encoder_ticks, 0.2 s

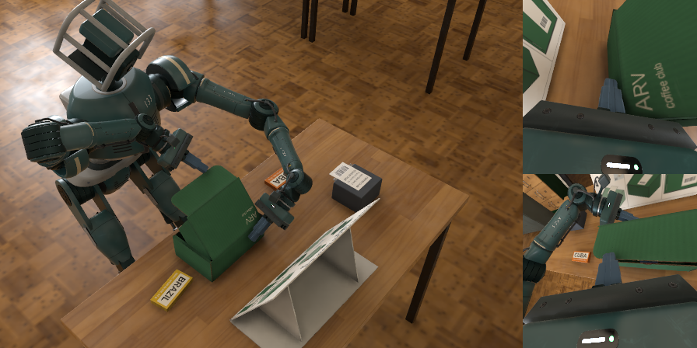R joints 138 22 -110 135 -116 52 119, 377 32 228, 65 43 -63, 32 -90 -29, 0. L joints 77 26 -81 59 -49 70 -80, 563 41 65, -14 -80 -59, -98 17 0, 0. Torso joints 259. Base. Camera 1270 -723 1331, -48 54 -70, 75 66 0
3614,2301,793,3582,733,2642,3400,0,2919,2347,1124,2718,1495,2845,1141,0,259,0,0,2048

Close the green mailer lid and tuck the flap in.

3579,2275,768,3616,614,2686,3482,0,2920,2348,1124,2720,1495,2847,1141,0,259,0,0,2048
